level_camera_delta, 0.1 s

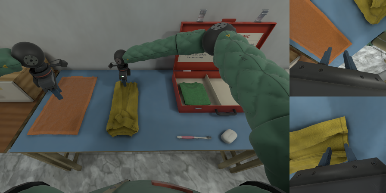R -138 638 659, 0 100 0, 0 0 100, 41. L -410 460 396, -1 100 0, 50 0 -86, 38. Base. Head 0 50. Camera 683, 0 77 64, 100 0 0

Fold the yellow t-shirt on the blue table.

R500512499500500500500 L500500500 B500500500
